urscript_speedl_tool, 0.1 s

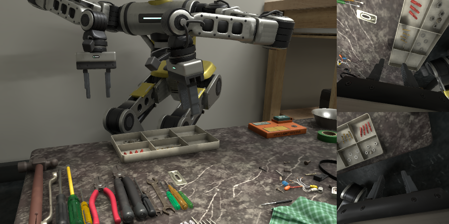R -206 190 865, 4 99 -16, -97 0 -25, 45. L 55 193 732, 18 98 7, -36 0 93, 45. Camera 739, 0 27 96, 100 0 0

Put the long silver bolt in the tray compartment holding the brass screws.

speedl(in_tool([0.000, 0.000, 0.000, 0.00, 0.00, 0.00]), a=5) # right
rq_move(150) # right
speedl(in_tool([-0.003, 0.003, 0.004, 0.00, 0.00, 0.00]), a=5) # left
rq_move(150) # left
